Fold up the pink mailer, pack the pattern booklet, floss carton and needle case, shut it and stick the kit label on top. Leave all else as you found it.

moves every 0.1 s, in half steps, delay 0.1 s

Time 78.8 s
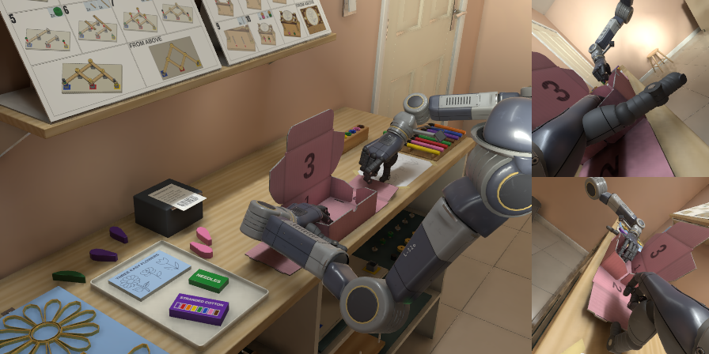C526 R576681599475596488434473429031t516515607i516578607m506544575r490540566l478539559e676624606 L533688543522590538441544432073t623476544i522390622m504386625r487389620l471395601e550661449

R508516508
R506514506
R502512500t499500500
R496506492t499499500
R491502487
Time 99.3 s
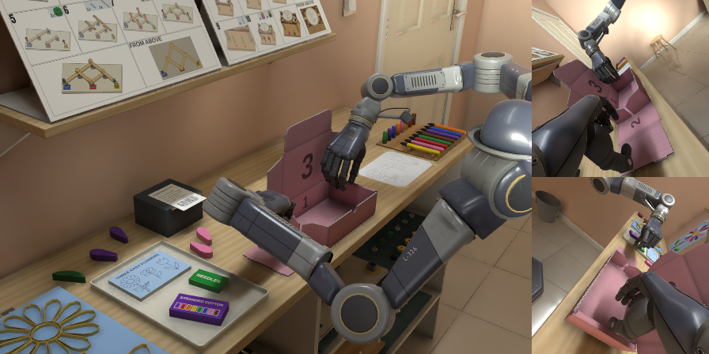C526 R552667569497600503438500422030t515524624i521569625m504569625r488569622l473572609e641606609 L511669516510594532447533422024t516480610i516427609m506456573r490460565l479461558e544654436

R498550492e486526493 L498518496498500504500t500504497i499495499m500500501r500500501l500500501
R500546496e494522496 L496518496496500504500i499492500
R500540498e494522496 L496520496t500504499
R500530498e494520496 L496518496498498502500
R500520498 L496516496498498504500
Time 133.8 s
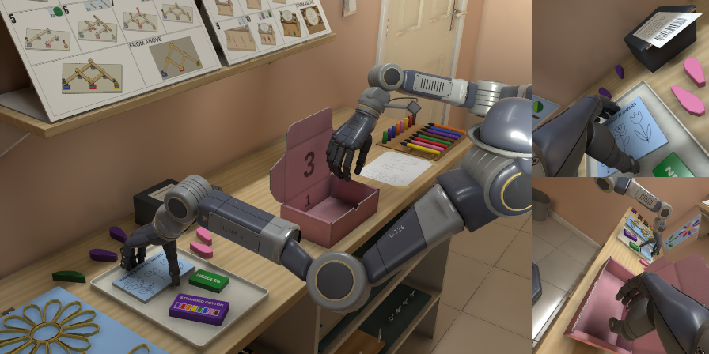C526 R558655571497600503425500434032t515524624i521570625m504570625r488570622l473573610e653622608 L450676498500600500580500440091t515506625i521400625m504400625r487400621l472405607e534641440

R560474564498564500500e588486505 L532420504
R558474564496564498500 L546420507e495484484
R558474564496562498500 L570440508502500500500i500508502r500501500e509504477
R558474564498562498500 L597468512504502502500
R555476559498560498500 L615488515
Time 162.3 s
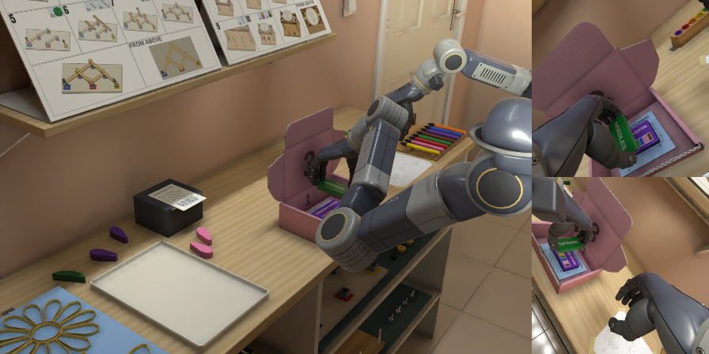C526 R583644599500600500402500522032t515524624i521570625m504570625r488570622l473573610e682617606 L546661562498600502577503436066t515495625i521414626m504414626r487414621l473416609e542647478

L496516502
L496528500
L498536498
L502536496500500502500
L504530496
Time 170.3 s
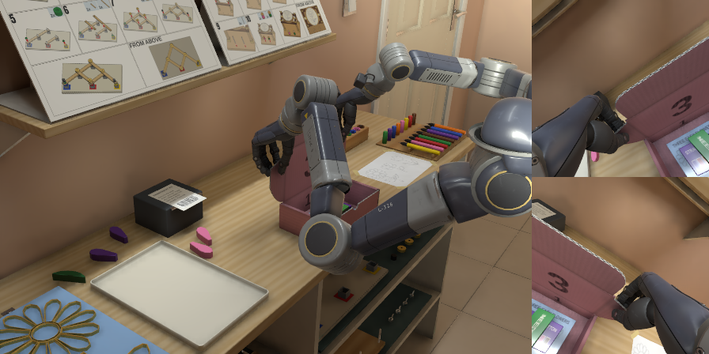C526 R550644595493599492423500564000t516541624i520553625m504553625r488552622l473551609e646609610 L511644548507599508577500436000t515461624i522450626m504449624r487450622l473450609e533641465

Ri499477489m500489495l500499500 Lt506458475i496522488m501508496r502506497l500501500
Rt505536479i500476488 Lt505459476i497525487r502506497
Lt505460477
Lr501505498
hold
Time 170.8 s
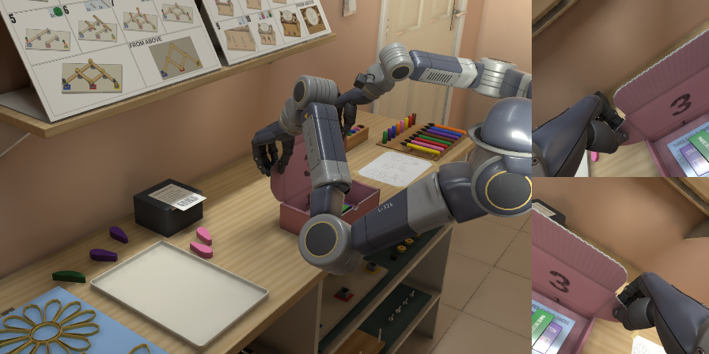C526 R550644595493599492423500564000t516541624i520553626m503552625r488551621l473550609e646609610 L511644548507599508576500436000t516459624i521447626m505448624r488450622l473451609e533641465

R502498498500504500500 L502498498500496498500
R506498494496520498500 L506498494498478494500
R509498490492538494500 L510498493496462492500
R511498489490546493500 L513498491495454490500
R511498489488546493500 L513500491497452488500
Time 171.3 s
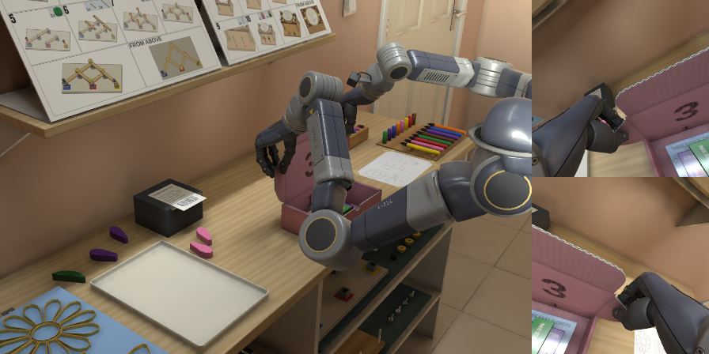C526 R551644593494599488441506580000t516541624i520553626m503552625r488551621l473550609e641608609 L513644547511599508590494456000t516459624i521448626m505448624r488450622l473451609e534640469

R509500488488546495500e466490492 L514500493499454488500r501506497
R509500487488548499500 L514500493501454488500
R509500485488548501500t504537478r500497499 L514502493503454486500e507496524
R509502485486546501500 L516502495505454486500m500507497e491480510
R507502484486546503500e477502491 L516502497507454488500e471454488
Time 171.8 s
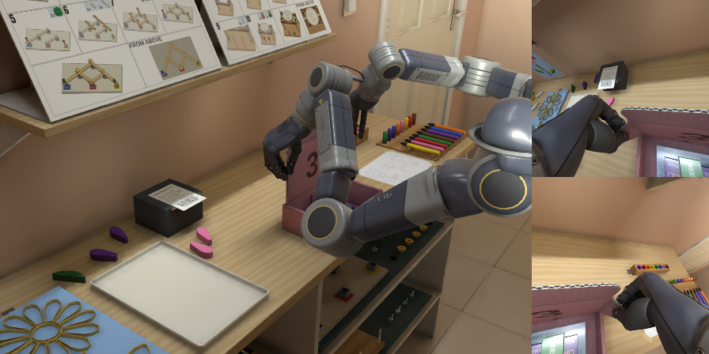C526 R553644590488597481481517597000t515541624i520553626m503552625r487550621l473550609e633608607 L516644545517597515599483499000t516460624i521448626m505449624r488451621l473451609e534637475

R505502484488546505500e482484495 L516502497509454488500e463442478
R505504484488546507500e488470497 L516504497511454489500e469446480
R505504482487546509500e494466500 L516506497513454489500e477456485
R505506480489544513500e496476500 L518506497515454491500e487474489
R507508478491542519500 L520508495520458495500e493490488
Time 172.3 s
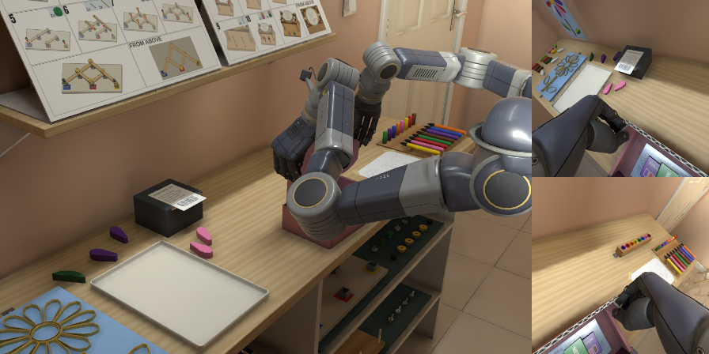C526 R554644586471594481522526594000t516540624i520553626m503552625r487550620l473550609e631601606 L520644545514594532588474539000t516461624i521447626m505448624r488451621l473451609e527624471

R513512477497534524500 L525512491526468502500e494498474
R518518475506522528500 L527518488529478510500e492500459
R522526473516512533500 L529526484531488520500e495510450
R524532473522504537500 L529532482532496528500e503528448
R524536475524500537500e520544503 L527536482532500530500e513550449
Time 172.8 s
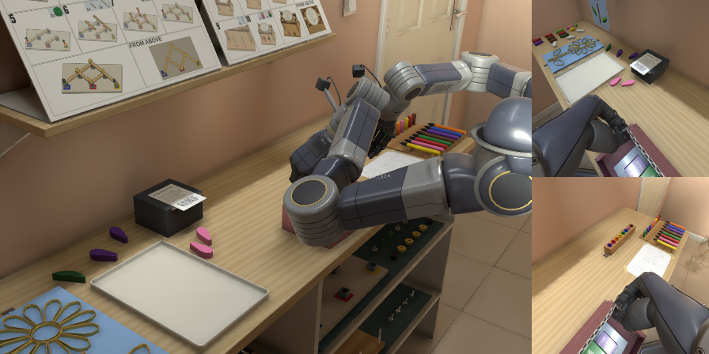C526 R560649580441581503533521592000t516539624i520553625m503552624r487549620l473550609e633605607 L527649541487581557585480548000t516461624i521447626m505448624r488451621l473451609e525625461

R521540477524498537500e514554499 L525540483532502530500e521560449
R519542479524496537500e519586491 L523542485532502530500e525562447
R517540479522496533500e529614482 L523540485530504528500e533564450
R511526487513498521500e525582483 L516526493519504515500e524548461
R502512494t503539478r500499500
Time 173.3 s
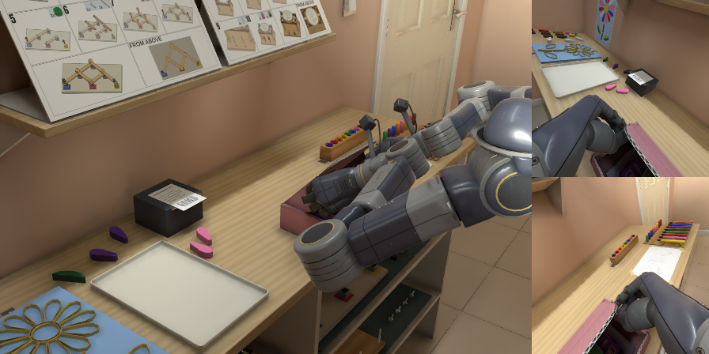C526 R563655576423561517529510595000t516540624i520553625m503552625r488549620l473550609e636626604 L531655538469561573589491546000t517461624i521447626m505447625r488452621l473451609e531639451

hold
L502504502
R498504498496494500500t501530485i499482491m502493496 Lt502462479i497525488m499506498r501504498
Rt500511496i500494498m501497499e516510501 Lt501469485i498520491m499504499r501503499
Rt500499500i499501500m500501500r500501500l500501500 Lt499476490i498516493m499502500r500502499
Rt499498500i497502500m499502500r500503500l500503500 Lt498481493i498514495m500500501r500501499
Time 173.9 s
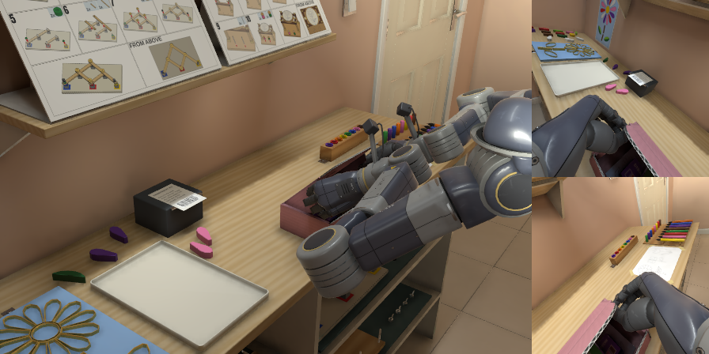C526 R564656576422561517529510595000t517538624i522554626m504552625r487549621l473550609e637628603 L531655538469560573588490546000t516461624i522446627m504448625r488451621l473451609e531640451

R498502498t499497500i499503500m499504500r500504500l500504500 Lt498484494i499513495
Rt499497500i499504500m499505500r500505500l500505500 Lt499486495i501512496m500499501
Rt499489500i500513499m500514500r500515501l499514500 Lt499487496i500510496r500501500
Rt499482500i500520498m501516500r500518501l499521500 Lt499488496i500508497r500499500
Ri501520499m501517501l499518501 Lt498489497i499507498m500503498
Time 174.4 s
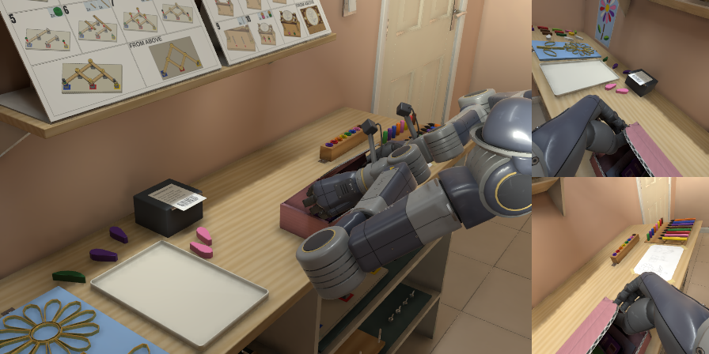C526 R563656576422561515527511596018t515530624i520563625m502563625r487560621l472561609e638628603 L531656538470560574589489545000t515463625i521449626m504446626r487451621l473451609e531640450

Ri501510500r500512500l500512500 Li499505498r500501500
Ri501502501m501505500r500508500l501507500 Lt498489497r500501500
Rm501502500 Lt499490497m500501500r501500500
Lr500501500
Ri500499500 Li500505499
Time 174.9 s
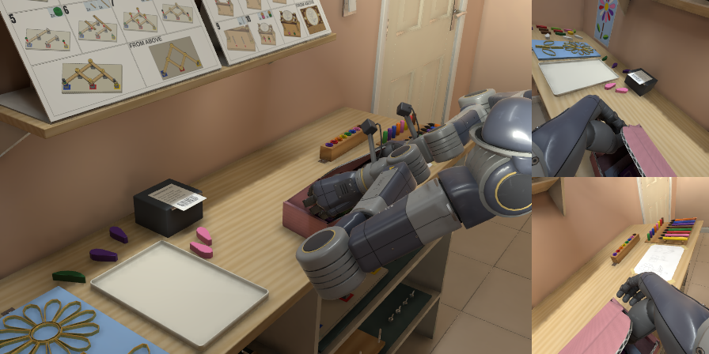C526 R563656576422561515527511596044t515517624i521577625m504576625r487577622l473579610e639628604 L531656538470560574589489545000t515463625i521449626m504448625r488450621l473451609e531640450

Re502508498 Lr499500500
hold
R504500496e506518494 Lr500501500
R517500487e511534487
R529502480e515542483
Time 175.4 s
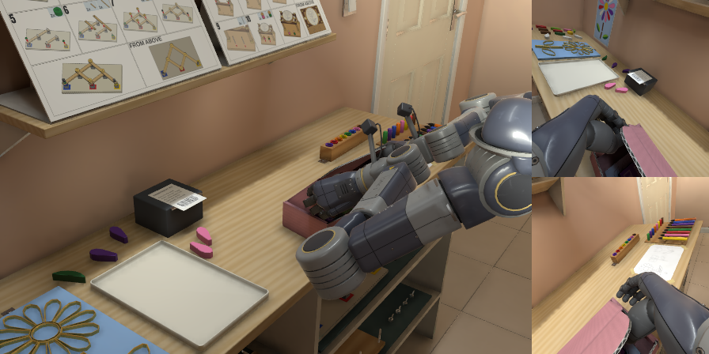C526 R565656575422561515527511596044t515517624i521576625m504576625r487577622l473579610e640632602 L531656538471561574589489544000t515463625i522448626m504448626r487450622l473451609e531640450

R541500482500496494500e525534487 Lr501502499
R547498493499492486500
R551492515498482470500
R552484537497472456500
R542468541501464452500e568432536
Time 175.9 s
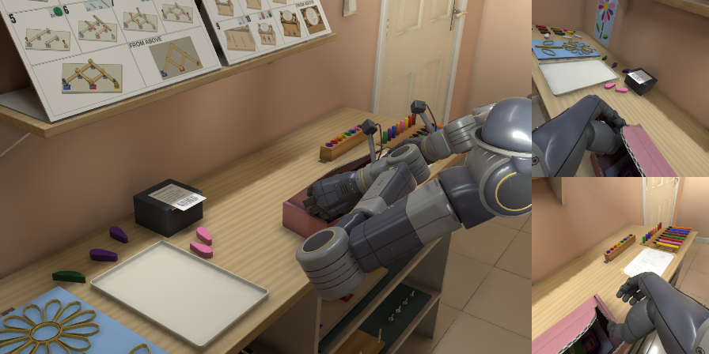C526 R578655576436577504516508598044t515517624i521576625m504576625r487577622l473579610e653632605 L531656538471561574589489544000t515463625i522448626m504448626r488450622l473451609e531640450

R528454534505460452500e542416533
R512444527511458455500e522384533
R501438520512456459500e511360525
R489436511512454461500e495382512
R476438503512452463500e478414501 Lr500501500
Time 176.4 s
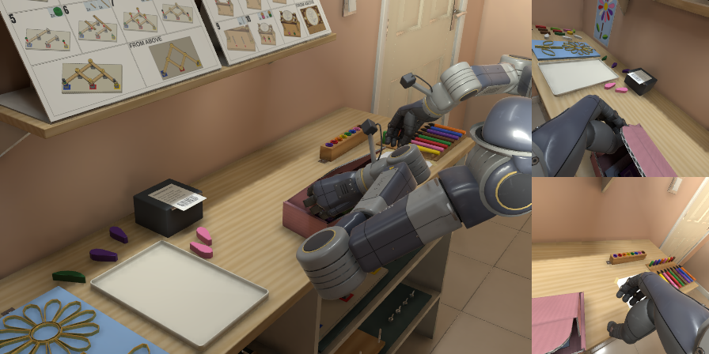C526 R582640583474596494477500597044t515517624i521576625m504576625r487577622l473579610e659601612 L531656538471561574589489544000t515463625i522448626m504448626r488450622l473451609e531639449

R447448485512450471500
R420456467511448479500
R402464456511448485500
R397472450509450488500e407472474
R405482442508454492500e417478473
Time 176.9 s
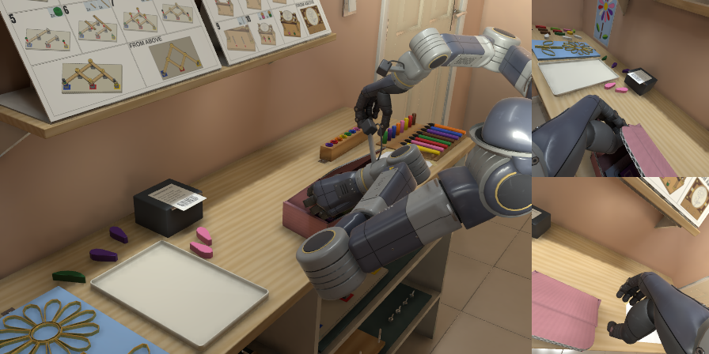C526 R560629575497600497434500575044t515517624i521576625m504576625r487577622l473579610e638589608 L531656538471561574589489544000t515463625i522448626m504448626r487450622l473451609e531640450

R424492437506456496500e429496474
R448506435504462500500e445522481
R466516436504468504500
R476518440504472504500
R483516449502478504500
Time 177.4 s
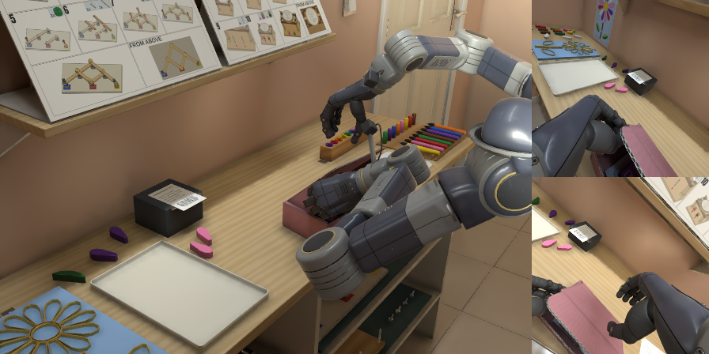C526 R546630558498600502412497547044t515517624i521576625m504576625r487577622l473579610e623592602 L531656538471561574589489544000t515463625i522448626m504448626r487450622l473451609e531640450

R492510469500488502500 Lt500490497
hold
hold
hold
hold
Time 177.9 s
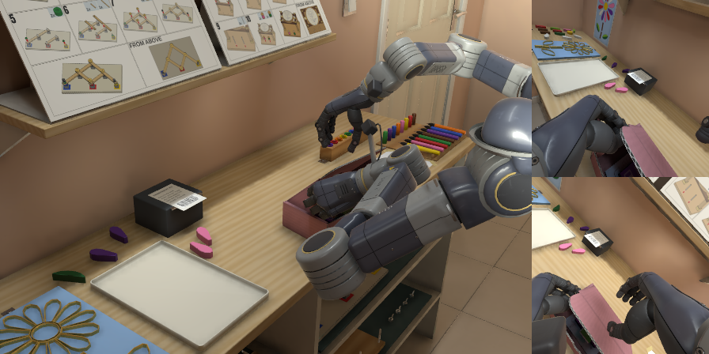C526 R544632554497600501410497543044t515517624i521576625m504576625r487577622l473579610e621593601 L531656538471561574589489544000t516463625i522448626m504448626r487450622l473451609e531640450

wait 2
R502500502
hold
R502498500
hold
Lt500493498i499504499
Lt500497500i500501500m500500499e506508496
Lt500501500i500499500m500499500r500499500l500499500
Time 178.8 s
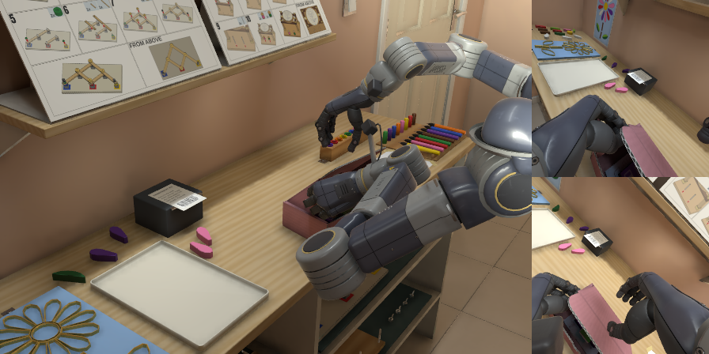C526 R544631554497600501410497543044t515517624i521576625m504576625r487577622l473579610e621593601 L531656538471561574589489544001t516464626i522447626m504447625r487450622l473451609e532640449

Lt500502500i500498500m500498500r500498500l500497500e506510496
Lt500503499i500496500m500496500r500496500l500496500
Lt500504499i500494500m500495500r500495500l500495500
Lt500509499i501484499m500490500r500489500l500485500
Lt500505500i500482498r500492499l500487500
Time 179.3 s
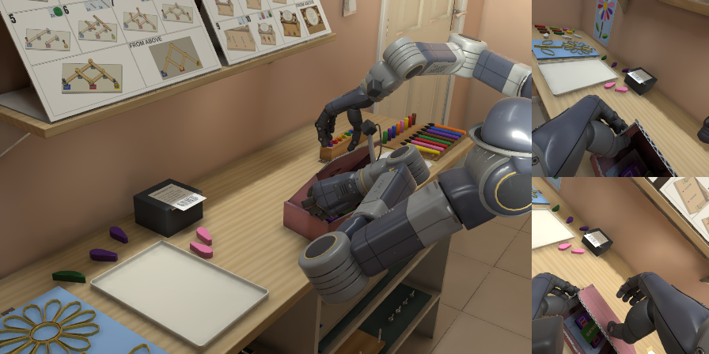C526 R544632554497600501410497543044t515518624i521576625m504576625r487577622l473579610e621593601 L531656538471561574589489544011t516469625i522443627m504441625r487444622l473444609e533642449

Li499488498r500491500
Li499498499r500495500l500496500
Li500503501
L502498498t499499499i500504500e504508498
L504498496500502500500e510516493
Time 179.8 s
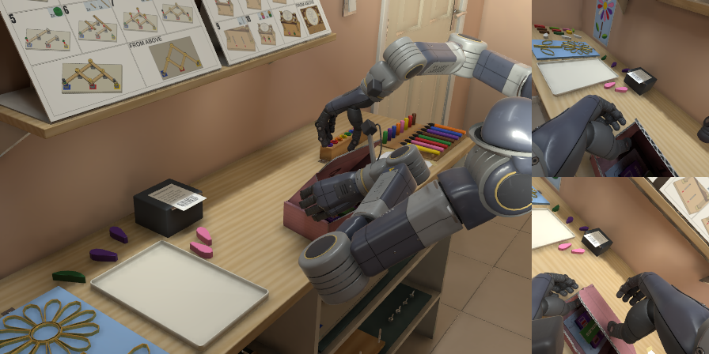C526 R544632554497600501410497543044t515518624i521576625m504576625r487577622l473579610e621593601 L531656538471561574589489544021t515471625i521435626m504436625r487435622l473433609e533642449

Rt500499500 L515504487500506500500e520526475
L526508473498512500500e525526457
L518506461490520499500e512504441
L503500452480526497500e496474428
L483496449470534494500e489448413
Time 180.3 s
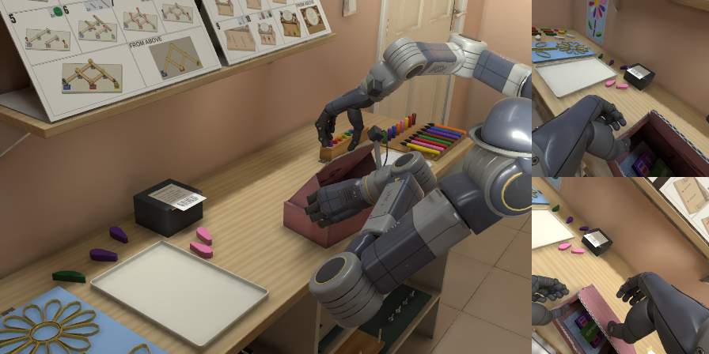C526 R544632554497600501410497543044t515518624i521576625m504576625r487577622l473579610e621593601 L535658530483567572595491531020t515471624i521436625m504436625r487435622l473433609e536644436

L471494452468542494500e494430401
L474496466482552497500
L485502485498560498500
L492506496510560499500e542446404
L496506502516558499500e530438428
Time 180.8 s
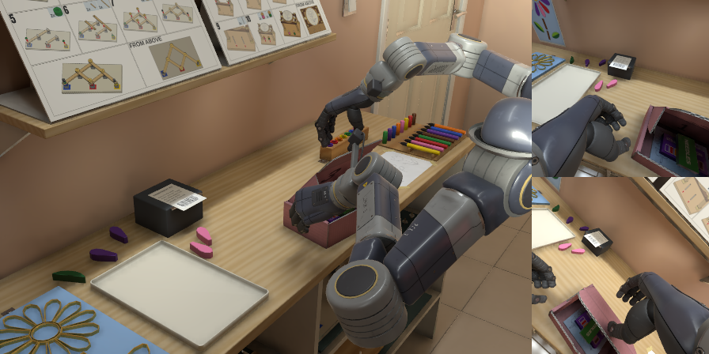C526 R544632554497600501410497543044t515518624i521576625m504576625r487577622l473579610e621593601 L530658522519575564598490483020t515471624i521436625m504436625r487435622l473433609e542627407

L496504506518550501500
L498504508516542501500e487414483
Rt501499501 L502506508514538499500e465384508
L504504506510532499500e460388528
L498500506508520500500
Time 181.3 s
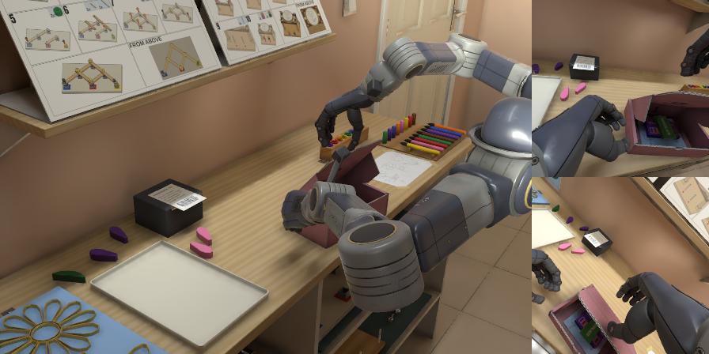C526 R544632554497600501410497543044t515517625i521576625m504576625r487577622l473579610e621593601 L531659524544566560583495445020t515471624i521436625m504436625r487435622l473433609e538602404

L492502506506512500500
Rt501499500 L498502504504512500500e511562491
L504500502506516500500
L504500502506516500500
Rt500499499 L502500504506516500500
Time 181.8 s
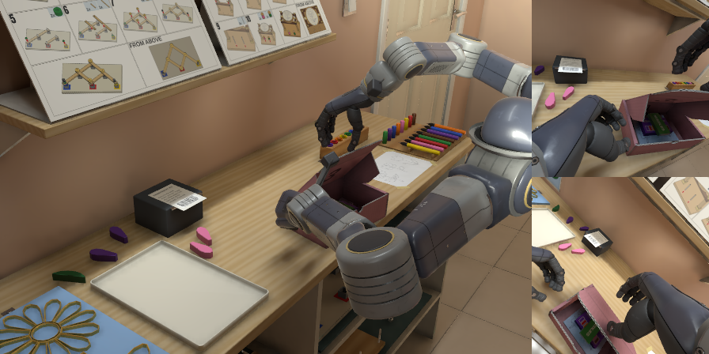C526 R544632554497600502410497543044t515518625i521576625m504576625r487577622l473579610e621593601 L530660525552563558575498434020t515471624i521436625m504436625r487435622l473433609e541615403

L502500504504514500500
L504500502502508500500
L504500502502504500500
hold
hold
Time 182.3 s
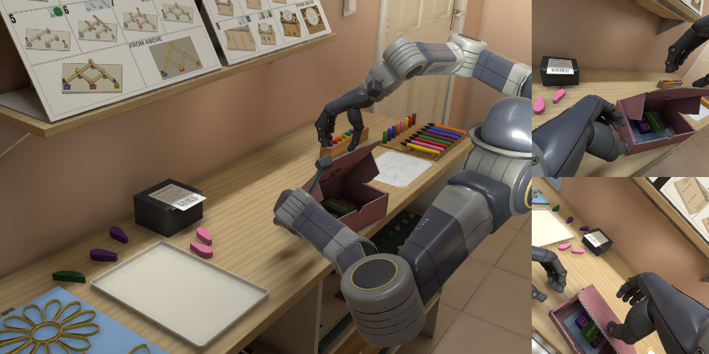C526 R544632554497600501410497543045t515517624i521576625m504576625r487577622l473579610e621593601 L530660525556561555570500429020t515471624i521436625m504436625r487435622l473433609e543622404

Rt500500501
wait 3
Rt499499500 L504498502m500501500r500501500l500501500
L511502511t500496500i500504500m500505500r500506500l500505500
L521508519e483490515
L523510521500502500500i500504500m500506500r500506500l500506500e481490517
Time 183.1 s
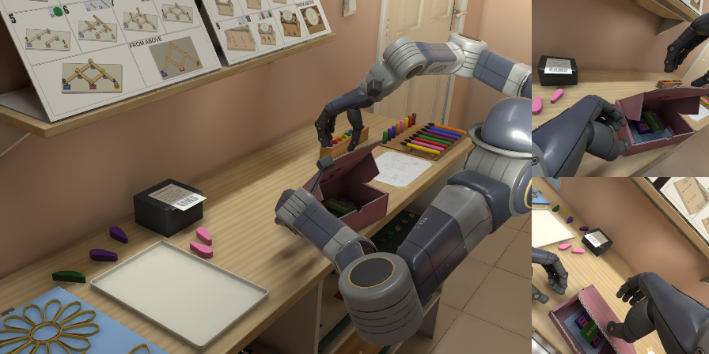C526 R544632554497600501410497543044t515518625i521576625m504576625r487577622l473579610e621593601 L532661527556561556570500429014t515468624i521439625m504439626r487439622l473437609e541621405

L523508521t500497500i500505500m500506500r500506500l500506500e481492519
L519504521t500497500m500506499r500506500l500506500
L517504521t500497500i500505500m500506499r500506500l500506500
L511506519t500497500i500505500m500505500r500505500l500505500
Rt501499499 L507510516t500497500i500504500
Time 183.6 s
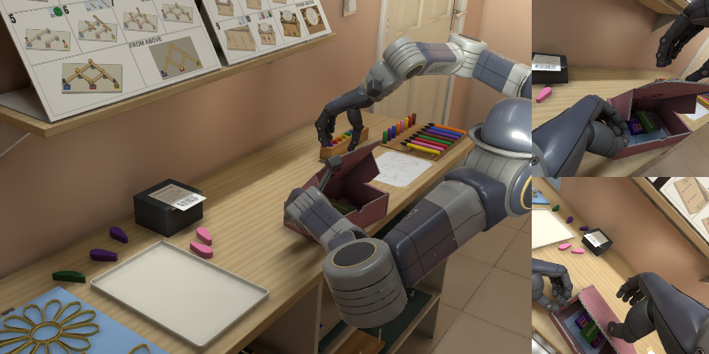C526 R544632554497600502410497543044t514518625i521576625m504576625r487577622l473579610e621593601 L536663533557561555570500428002t515464624i521446625m504448625r487448622l472446610e536619410

L503516510t500496500i500504500
R504500498 L504522504498502502500t500496500
R512506493500506502500 L506522500t500496500
R521512487500514502500t501498501 Lt500495500r500499500
R521516485500514500500 Lt500495499i500502500m500496503
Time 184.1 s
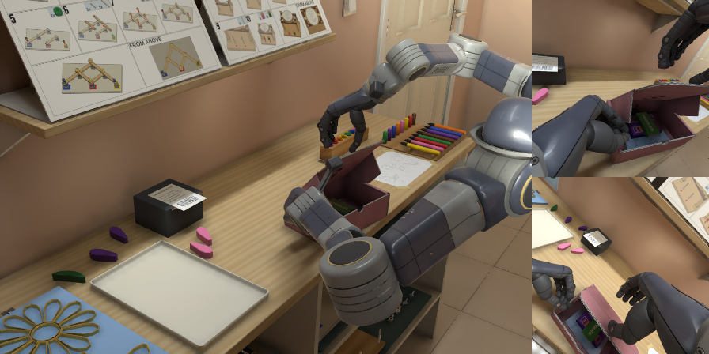C526 R546633553496600502412496547042t515520623i521576625m504576625r487577622l473579610e621593601 L535663535556561556570501428000t515461625i521450625m504454622r488451621l472447610e536620411

R519518485500510500500t501496501e490498493 Lt500495498m500497503
R517522487502506502500t501495501e494498496 Lt500495498i500502499
R515524487504502504500 Lt500494498
R513530491504500506500t501494501
R508534494504500508500t501493501
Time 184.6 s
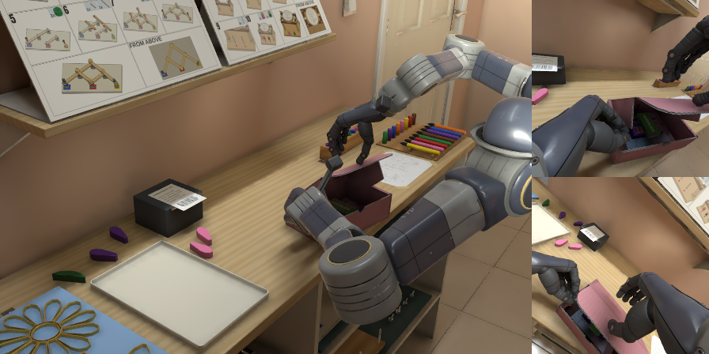C526 R550638550493600504415492552041t515520624i521576625m504576625r487577622l473579610e619594600 L536664535556561555570501428000t515461625i521452624m505454622r488450621l472447610e536620411

R504536498506500508500t500492501
R502536500506500508500 Lt500495498
R498534504506500508500t500492500 Li500499500
R496532508506500506500
R491530512504500504500t500496500e504512504
